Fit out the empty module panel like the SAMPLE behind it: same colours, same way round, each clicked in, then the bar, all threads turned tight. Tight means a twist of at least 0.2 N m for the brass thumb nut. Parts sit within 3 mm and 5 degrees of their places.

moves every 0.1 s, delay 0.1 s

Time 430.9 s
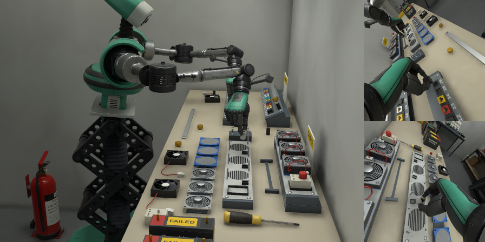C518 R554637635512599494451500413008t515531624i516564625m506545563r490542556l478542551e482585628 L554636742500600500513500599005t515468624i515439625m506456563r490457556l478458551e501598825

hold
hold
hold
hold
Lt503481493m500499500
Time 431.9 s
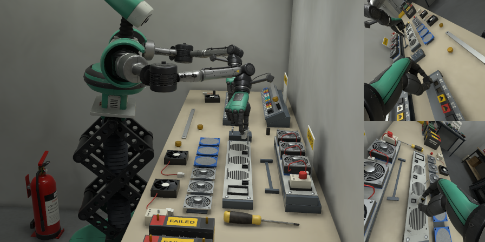C518 R554636635512599494452500413008t516532624i516564625m506545563r490543556l478542551e483585628 L553636743500600500512500599005t516467624i515439625m506455563r490457556l478458551e502598825

L499509500
L499512499
L499512499500501500500
L500512499
L500510499
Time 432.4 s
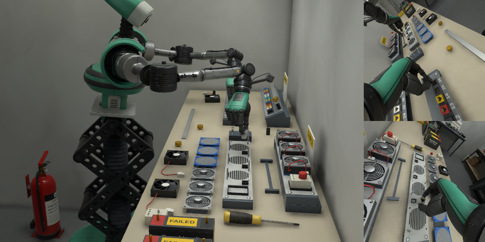C518 R554636635512599494452500413008t516532624i516564625m506545563r490543556l478542551e483585628 L553641742500600500513500599005t516467624i515439625m506455563r490457556l478458551e501601825

L499506500
hold
L500500500
hold
L500500500
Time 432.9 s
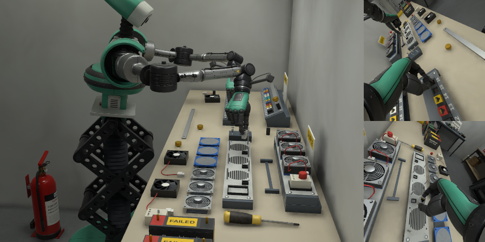C518 R554636635512599494452500413008t516532624i516564625m506545563r490543556l478542551e483585628 L553643742500600500513500599005t516467624i515439625m506455563r490457556l478458551e501601825

L500502501498501500500
L500505501497501500500
L501507501497501500500
L501508500498501500500
L500508500
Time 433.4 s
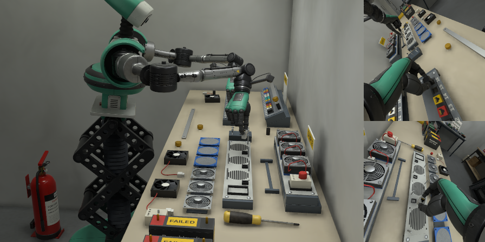C518 R554636635512599494452500413008t516532624i516564625m506545563r490543556l478542551e483585628 L553646742500600497515503599005t516467624i515439625m506455563r490457556l478458551e500604825

L499507499
L500506500
L500505500
L500503500
hold
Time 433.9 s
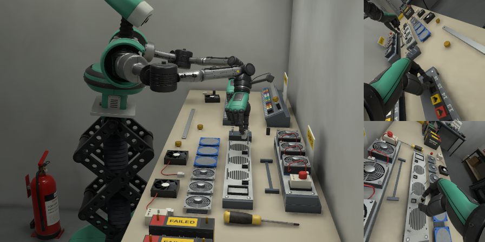C518 R554636636512599494452500413008t516532624i516564625m506545563r490543556l478542551e483585628 L554649742500600496515504599005t516467624i515439625m506455563r490457556l478458551e500605825

L499502500
hold
L500502500t502478492i504524490
Rt504519494 L500504500t504467485i507534482
L500507501t504466484i505535480
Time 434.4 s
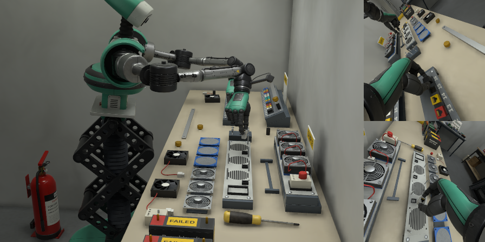C518 R554636635512599494452500413008t516532624i516564625m506545563r490543556l478542551e483585628 L554649742500600496515504599005t517467624i521440626m506455563r490457556l478458551e500605825

L498512501t502465483i501536480
L499516501t504464483i505535481
L500519501
L501525500
Rt500519494 L500524500
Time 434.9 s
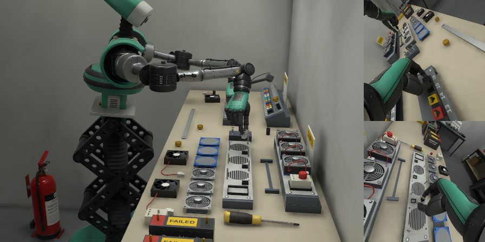C518 R554636636513599494452500412008t518532624i516564625m506545563r490543556l478542551e483585628 L553652742500600496515504599004t515467624i516440625m506455563r490457556l478458551e500607824

hold
hold
hold
hold
hold
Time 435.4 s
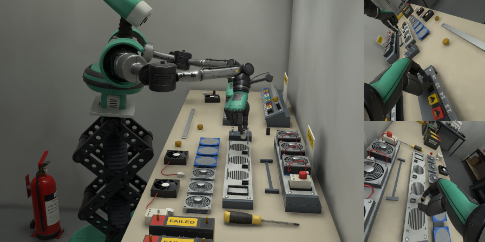C518 R553636636513599494452500412008t517532624i516564625m506545563r490543556l478542551e483585628 L553652742501600497515503599004t515467624i516440625m506455563r490457556l478458551e500607824

R503501507500496500500 L501512500t502481494i503519493e499501502
R503501518500491500500 L500501500t501500500i500501500
R502501533500483500500 L500494500t500501500i499499500
R500499547500477500500 L500489502t500501500i499498500
R497498557500472500500 L499482508499497500500t500501499i500498499
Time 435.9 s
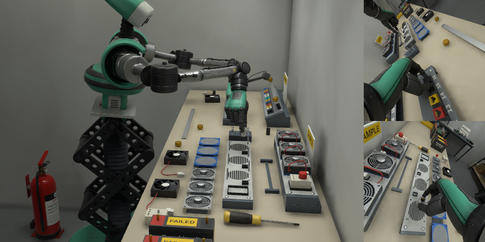C518 R554637648514599496472500404008t517532624i516564625m506545563r490543556l478542551e484585628 L554650742500600497515503599008t516469624i516437626m506455563r490457556l478458551e500605825

R497499562500469500500e512497509 L497479517499492500500t500502500i500498500
R498500564500468500500e514496511 L496481531500485500500t500505500i500495500m500500503r500501502l500500502
R499500565500468500500e516497513 L496485543500480500500i499496500m500502507r500502506l501502505
R499500565500468500500e517498515 L495489554500475500500m500503506r500501504l500501503
R499500565500468500500e519498518 L493495560501472501500m500501506r500503504l501502505
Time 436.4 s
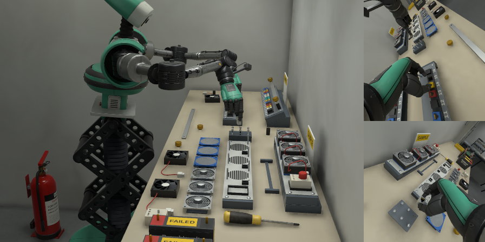C518 R554636682513599504529500404008t517532624i516564625m506545563r490543556l478542551e491584635 L552642760501600497486504599014t516474624i515433625m506457568r490459560l478460555e491602843

R499499564500468500500e520498521 L493497562501471501500m500499504r500502504
R498500563500468500500e519499521 L493500562500471501500m500499504l501501504
R499500563501468500500e518499522 L494500562500470500500l500500502
R499500564501468500500e518499525 L494500562501470500500m500500502r500500502
R500499564501468499500e517499525 L494500561501471501500r500499501
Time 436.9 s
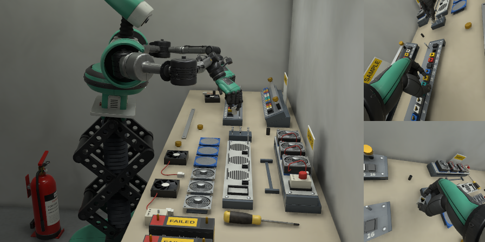C518 R554636712509599510573500432008t517532624i516564625m506545563r490543556l478542551e500583644 L550641790502600498441503581014t516474624i515432625m506456573r490461564l479461559e472598861

R499500563501468499500e516499527 L494500561501471501500r500499501
R500502559500470500500e515501526 L494501562500471501500
R500505554500473500500e513502525 L494500562500470501500
R500511541501480500500 L494500562501470501500
R501515527501487500500 L494499562501471500500
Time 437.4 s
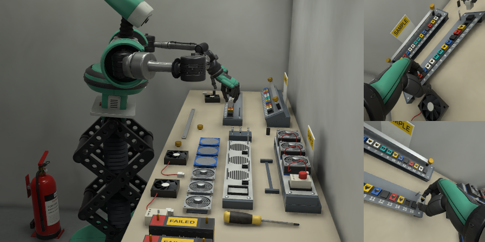C518 R554639745502599513598500481008t517532624i516564625m506545563r490543556l478542551e510584660 L547641826501600499406501534014t516474624i515432625m506456574r490460566l478461559e447590871

R501516512501493500500 L493502561500471500500
R501513503 L493504560500471501500
L494506555501473501500
R500502500 L495508549501476501500
L497508536500483501500
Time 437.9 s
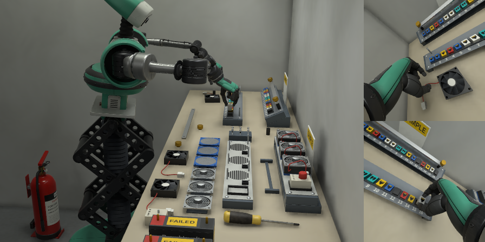C518 R554644749502599514599500487008t517532624i516564625m506545563r490543556l478542551e510586661 L544643856500600500401500485014t516474624i515432625m506456574r490460566l478461559e437586873

L498505524500489500500
L499502512501494500500
R500500499
hold
hold
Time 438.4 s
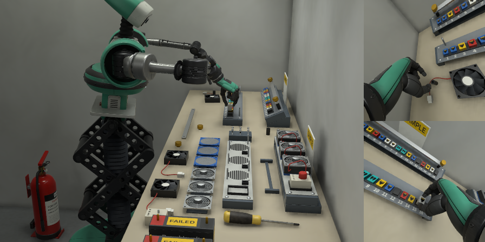C518 R554644749502599514599500487008t517532624i516564625m506545563r490543556l478542551e510587661 L544645862500600500403500474014t516474624i515432625m506456574r490460566l478461559e437586873

R500502500499499499500t500519493i502481493
R501505501499499498500
R501507501499499498500
R501508500499499498500
R500508500499499499500
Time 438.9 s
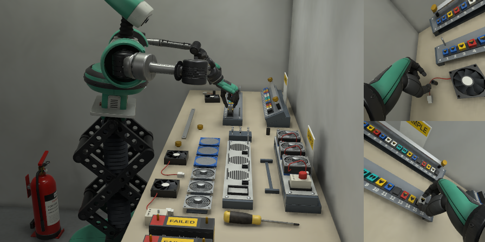C518 R554647749504599512599497489007t516532624i515564625m506545563r490543556l478542551e510588662 L544645862500600500403500474014t516474624i515432625m506456574r490460566l478461559e437586873

R500507500
R500506500
R500505500
hold
hold
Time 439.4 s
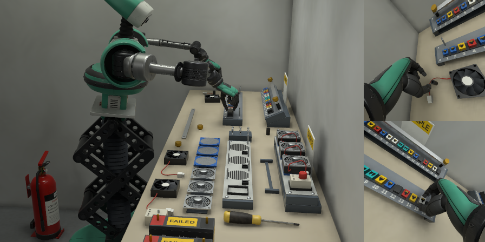C518 R554649749504599512599497489007t516532624i515564625m506545563r490543556l478542551e511589662 L544645862500600500403500475014t516474624i515432625m506456574r490460566l478461559e437586873

hold
R500504499t502528488i505472488
R499507499t503535484i506466484
R499511499i507466483e500501502
R500515500i505465483
R500519500t504534484
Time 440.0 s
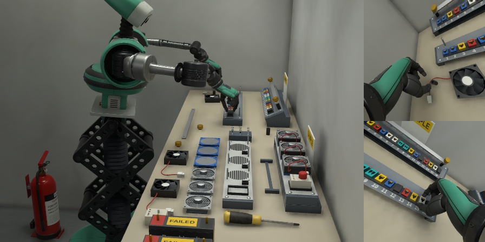C518 R554651749504599512599497489007t516533624i516564625m506545563r490543556l478542551e511590662 L544645862500600500403500475014t516474624i515432625m506456574r490460566l478461559e437586873

R499524499
R500521499
R500521499
hold
hold
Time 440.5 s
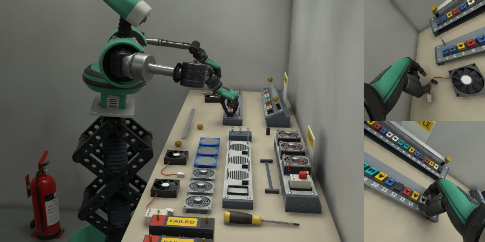C518 R554653749506599513599495489006t515533623i516564625m506545563r490543556l478542551e510591663 L543644862500600500403500475014t516474624i515432625m506456574r490460566l478461559e437586873

hold
R500510499t503527489i504473489
R500501499t501509497i501490497
R500496500t499499500i499500500
R500491500t499499500i498501500
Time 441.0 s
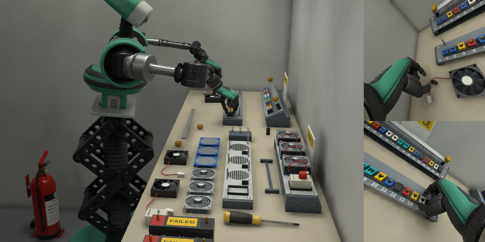C518 R554652749504599512599497489009t516531624i516565625m506545563r490543556l478542551e511590662 L544645862500600500403500475014t516474624i515432625m506456574r490460566l478461559e437586873

R499480500t500499500i500502500e500488498
R500471498t500499500i500502500e500483498
R504468493499500500500t500495500i500504500m500499503r500499502l500499501
R510469486t500494500i500502500m500499506r500500504l501497503
R518475476498500501500i500502500r500499505l500499504
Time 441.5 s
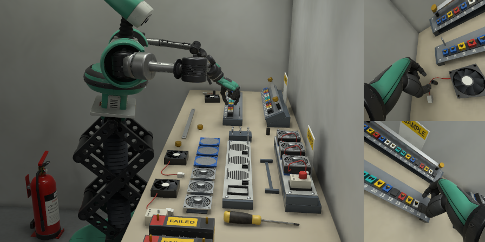C518 R556639746504599511599497489015t515526624i516569625m506544566r490542558l478540552e510584660 L544645862500600500403500475014t516474624i515432625m506456574r490460566l478461559e437586873

R525484467498501501500m500500506r500499503l500499503
R530492459497501501500i499501500m500500506r500497504l500501504
R534497455497501501500r500498504l501499504e488495479
R535500453497501501500r500499504l501499504
R535501453497501501500
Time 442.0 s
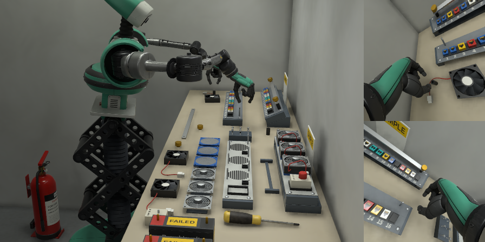C518 R571634725502600506599499488017t515524624i515570625m506543573r490540564l479539558e504581649 L544645862500600500403500475014t516474624i515432625m506456574r490460566l478461559e437586873

R534507454497501501500r500500502
R533512457497501500500
R528518463497501500500m500500501
R523520469e498505497
R516517478498500500500
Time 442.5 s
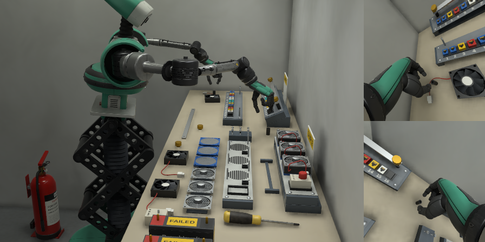C518 R587642703500600501599500487017t515524624i515570625m506543574r490540566l479539559e501584645 L544645862500600500403500475014t516474624i515432625m506456574r490460566l478461559e437586873

R510512486
R504507494
hold
hold
hold
R500504500 L500505500
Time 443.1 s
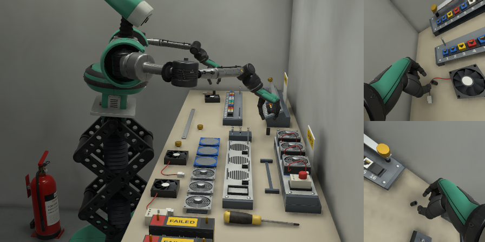C518 R589645699500600500599500487017t515524624i515570625m507543574r490540566l479539559e501585645 L544645862500600500403500475014t516474624i515432625m506456574r490460566l478461559e437586873

R501509500 L501511501
R501517501 L501518501
R501522501 L502522502
R500523501 L502523501
R501519500 L501520500
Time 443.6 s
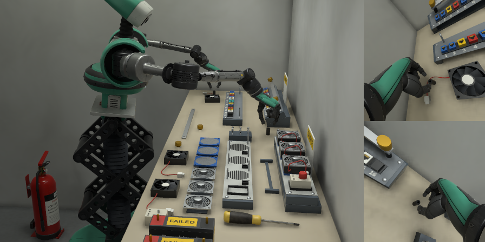C518 R590653700500600500599500487017t515524624i515570625m507543574r490540566l479539559e502589646 L545653863500600500403500475014t516474624i515432625m506456574r490460566l478461559e439588873

R500513500 L500515500
R500508500 L500508500
L499503500
L499501500
hold
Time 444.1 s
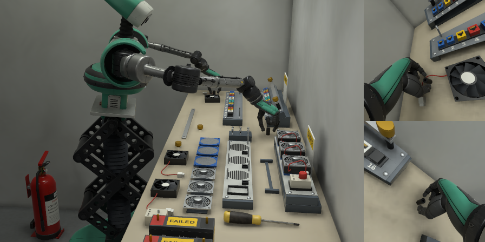C518 R590658700500600500599500487017t515524624i515570625m507543574r490540566l479539559e502591647 L545658863500600500403500474014t516474624i515432625m506456574r490460566l478461559e439589872

hold
Rt500503500i500495500 Lt500497500i500505500
hold
Rt500503501i500495500 Lt499497500i500505500
Rt500503501i501495500 Lt499497501i500505500
Rt500503500i501495500 Li500505500
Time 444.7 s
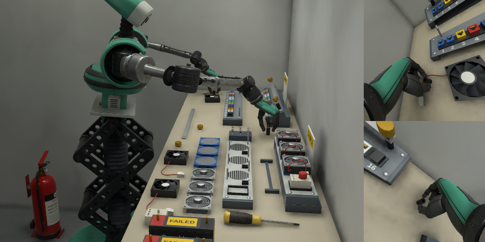C518 R590658700500600500599500487012t515527624i515565625m507543574r490540566l479539559e502591647 L545658863500600500403500475009t515471624i515437625m506456574r490460566l478461559e439589872

Rt500505500i501495500 Lt500496500i501505500
Rt500505500i500495500 Lt500494500i501505500
Ri500495500 Lt501495499i501504499
Ri500497500 Lt501490497i501509496m500500498r500500498l500500499
Rt500506498i501494498m500500499r500501499 Lt501485495i502514494m500500497r500500497l501500497
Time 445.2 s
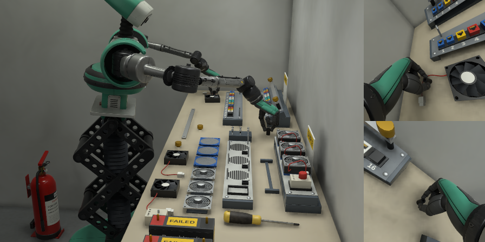C518 R590658700500600500599500487004t515532625i516559626m506543574r490540566l479539559e502591647 L545658863500600500403500475004t515468625i516441626m506456574r490460566l478461559e439589872

Rt501513495i502488495m500500497r500500497l500501498 Lt501484495i502515494m500500497
Rt502518493i503484493l501500497 Lt501491497i502509497m500500497r500500497
R500498500m500500497r500500497l501501497 L500497500t501494498i501507498m500500497r500500497l501500498
R499493500t501517495m500500497r500500497l501501497 L500493500m500500497l500500498
R498485502t501516495i502484494m500500497r500500497 L502485498t501493498i501507498m500500497r500500497l500500498
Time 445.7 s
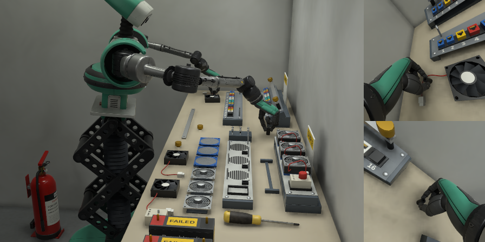C518 R590658700500600500599500487002t515534624i516558625m507544571r490540563l479539557e502591647 L545658863500600500403500475003t515467624i516442625m507456570r490460561l479461556e439589872

R496478506m500500497r500500497l500500498e500488499 L506476495m500500497l500500498
R491471514m500500497r500500497l500500498 L515468490
R484466523 L526464483m500500497r500499498l500499498
R479466533m500500497r500501497l500501498 L536465477
R475468540 L543470471e544506491
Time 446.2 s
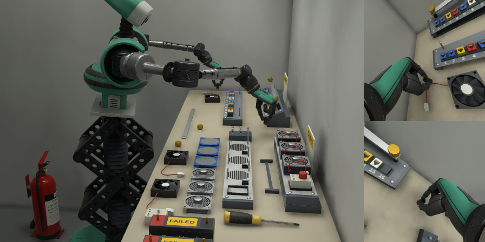C518 R585644707501600500599499487002t515534624i516558625m507544567r490540559l479540553e503584647 L553643857500600500403500475003t515468624i516442625m507456565r491460558l479460553e448591871

R471474546500500501500m500500497l500501498e511487518 L546479469r499498499l500499499
R469482548e512489521 L546487470
R469492548m500501498r500501499l500501499e513493525 L538495474t501492498m500499499
R471500545e512498525 L527497482t501490497i501509497
R476503538e510499523 L515499490500500499500t502488497i502511496r500499499
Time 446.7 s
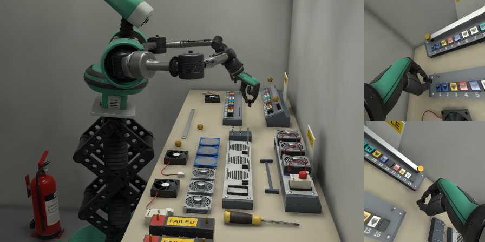C518 R570634732500600500599500486002t515534624i516558625m507544563r490541556l478542551e509580658 L574636842499600500403499475004t515468624i516442625m507455564r490458557l478459551e471593863

R482503527t502516495r499502499 L506500496t501493498i501507498
R489502515 L501500499
R496501506
hold
hold
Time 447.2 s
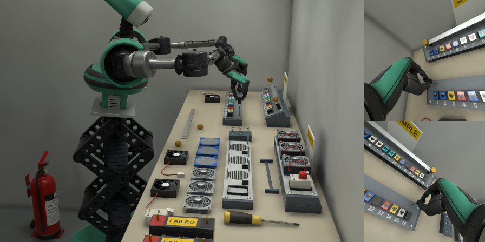C518 R564635742500600500599500486003t515534624i516558625m507545563r490543555l478542551e511580663 L577635840500600500403500475004t515467624i516442625m507455563r490457556l478459551e472593862

hold
R499500500
R499501500500500499500 L500502501500500499500
R500503500500500498500 L500504501500500498500
R501504500500500498500 L500505501501500498500
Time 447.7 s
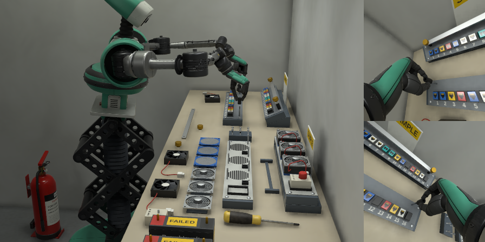C518 R564636742501600500599499486003t515534624i516558625m507545563r490543555l478542551e511580663 L577636841501600500403501475004t515467624i516442625m507455563r490457556l478459551e471593862

R500503500500500498500 L501504501501500498500
R500504501 L500505501
R500504500 L500505500
R500504500 L500505500
R500504500 L500504500
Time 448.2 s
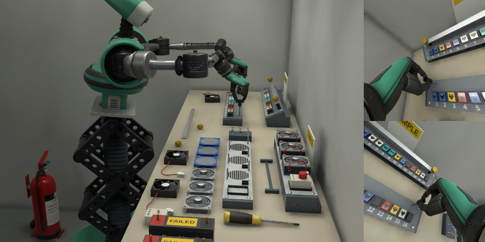C518 R564638742503600500599497486003t515534624i516558625m507545563r490543555l478542551e511581663 L577639841503600501403503475004t515467624i516442625m507455563r490457556l478459551e471594862

R500505500 L500505500
R500499500 L500500500t501491498i501509497
Lt501490497i501510496
hold
Lt501490497i502510496
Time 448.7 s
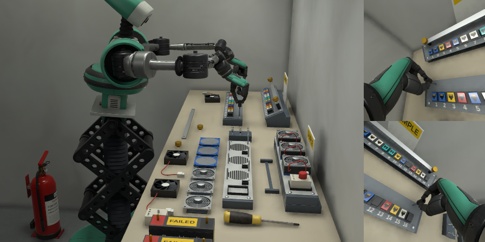C518 R564639742503600500599497487003t515534624i516558625m507545563r490543555l478542551e511582663 L578639841503600501403503475002t515466624i516443625m507455563r490457556l478459551e471595862

hold
hold
L499497500500500499500t501492498i501508498m500500499
R500500500 L499495500t501493498i501506498
L499494501i501507498
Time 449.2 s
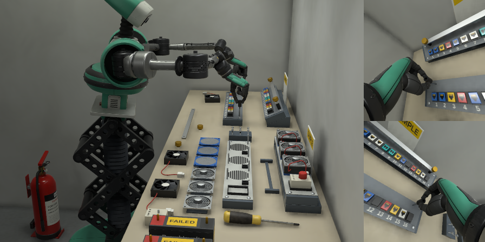C518 R564639742503600500599497487003t515534624i516558625m507545563r490543555l478542551e511582663 L577639841504600501403504475002t515467624i516443625m507455563r490457556l478459551e471594862

L499495500m500500501
L500497500
L500498500
hold
hold
hold
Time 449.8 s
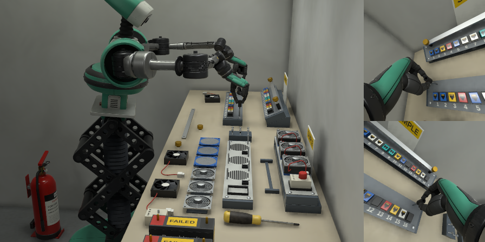C518 R564639742503600500599497486003t515534624i516558625m507545563r490543555l478542551e511582663 L577637841504600501403504475003t515467624i516443625m507455564r490457556l478459551e470594863

L500501501497500499500
L499502503494500498500
R500500500 L499504503493500498500
R499501500500501499500 L499504502495500499500
R499503500 L499505501
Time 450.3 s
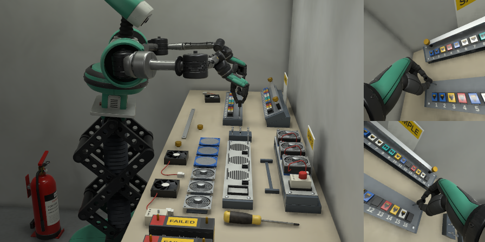C518 R564639742504600500599496486003t515534624i516558625m507545563r490543555l478542551e511582663 L577638842506600493403504475003t515467624i516443625m507455564r490457556l478459551e468595864

R500503500 L500505500499500500500
R500503500 L500505500
R500503500 L500505500
L500505500
R500502500 L500504500
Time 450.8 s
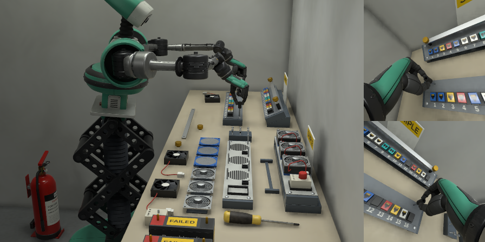C518 R564640742504600500599496486003t515534624i516558625m507545563r490543555l478542551e511583664 L577641842506599492403504475003t515467624i516443625m507455564r490457556l478459551e468596864

hold
hold
hold
R499506499 L500506500
R500513499 L500513500
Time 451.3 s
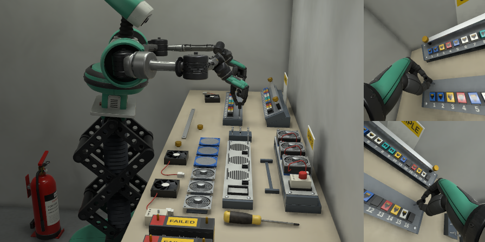C518 R564642742504600500599496486003t515534624i516558625m507545563r490543555l478542551e511584664 L577642842506599492403504474003t515467624i516443625m507455564r490457556l478459551e468596863

R500518500 L500519500
R500519500 L500519500
R500515500 L500516500
R500509500 L500509500
R499504500 L499504499
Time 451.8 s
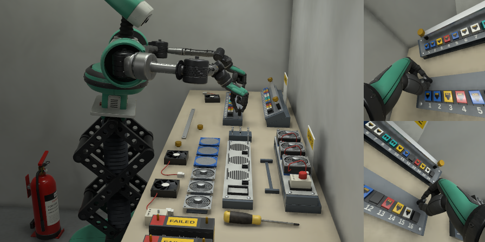C518 R564649742504600500599496486003t515533624i516558625m507545563r490543555l478542551e511587664 L577651842506599492403503475003t515467624i516443625m507455564r490457556l478459551e468598863

hold
L500500500
R500501500
Rt502512496i502488495 Lt501496499i501506498r500500501
Rt501504499i501496499 L500499500t500499500i500502500r500501500
R500499500t500499500i500501500 L500498500t500501500i500499500r500500499
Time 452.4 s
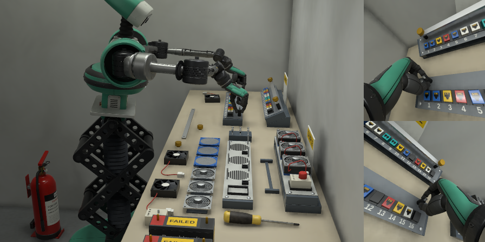C518 R564650742504600500599496486003t515534624i516558625m507545563r490543555l478542551e511588664 L577651842506599492403504475003t516467624i516443625m507455564r490457556l478459551e468599863

R500494500t500499500i500501500 L500494500t500501500i500499500r500500499
R499489498500499500500t500498500i500502500e499492497 L500489500t500502500i500498500
R496483492t500498500i500502500e496489489 L499480499t500502500i500497500
R493480484500498500500t500494500i499506500m500500502r500499501l500499501e492489479 L498472498t500505500i499493500m500501502r500500502l500501501
R488481470500496501500t500494500i499507500r500499502e485491466 L493468492501501500500t500506500i499492500m500500502r500501504l501502503
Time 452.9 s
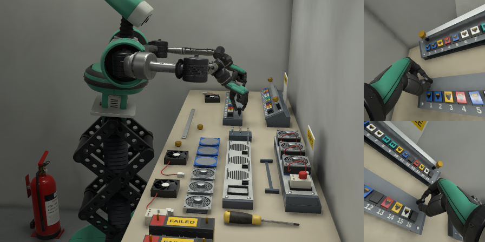C518 R564646741504600500599496487007t515531624i516561625m507545563r490543555l478542551e511585662 L577647842506599492403504474007t515469624i516440626m507455564r490457556l478459551e468597863

R483485457500494501500i499506500m500499507r500498506l500499504e476493455 L487469485501502501500t500504500m500502505r500501503l501502505
R479488447500492501500m500499504r500499504l501498506e465495445 L478476474501504501500t500502500m500500503r500502506
R476491443500492502500m499499507r500499507e457497445 L470485464502505502500m500502505r500500504
R477493446499492502500m499500505l500500503e453500449 L464494458503505502500i500499500m500502504r500500504l500500502
R480493452499493501500m500500505r500499504l500500502e453500458 L462498455503506502500m499501504r500500502l500500502
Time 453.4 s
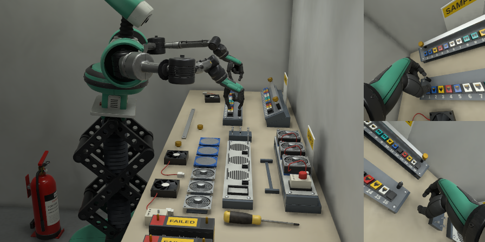C518 R553638715502600501600498499016t515525624i515568625m506543571r490541563l478539557e490582634 L567633830504600494402503480015t515474624i515432626m507457570r490459563l479461556e463593866

R485496465499495501500r500500502 L461503454503507502500r500501503
R491497477500497501500l501499502 L462504454502506502500m500499502r500500502l500500502
R496498489 L465506458502506502500r500500501
L470507463502505502500
L478507473502504502500m500499501
